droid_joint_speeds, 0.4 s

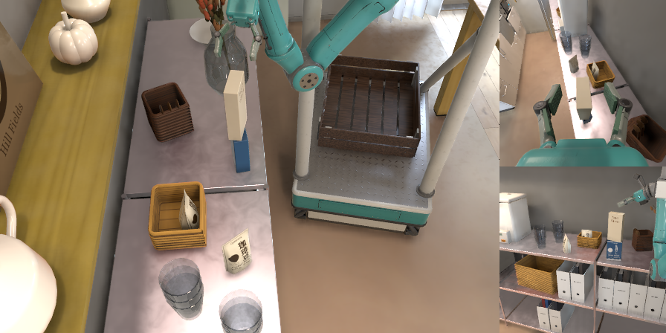R joints 62 37 127 56 -109 -16, 719 -397 353, 88 0 -47, 1 -100 2, 72. Camera 1607 -147 1058, -61 -16 -77, -20 98 -4

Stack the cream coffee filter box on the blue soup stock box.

done
